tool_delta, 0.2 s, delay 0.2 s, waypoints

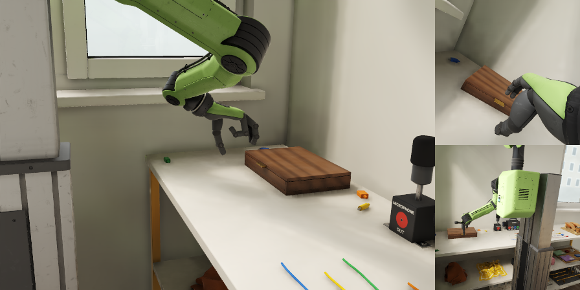R 58 302 1161, 29 95 7, 92 -30 25, 69, tips 15 5 125, 24 90 126, 6 90 126, -10 40 66. Base. Camera 1154, 0 25 97, 100 -2 0

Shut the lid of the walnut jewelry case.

R495483459505500500526t500483498i500515499m500517499r500501500 B500500500
